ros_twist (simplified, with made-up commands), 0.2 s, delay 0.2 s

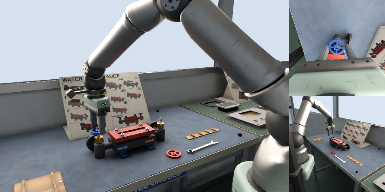R 577 -211 965, 0 0 -100, 72 -69 0, 54. Camera 321 472 1262, 12 -96 -24, -99 -12 0

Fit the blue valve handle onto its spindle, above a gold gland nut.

twist: {linear: {x: 0.005, y: 0.005, z: 0.000}, angular: {x: 0.00, y: 0.00, z: 0.00}}
gripper: {position: 0.046}
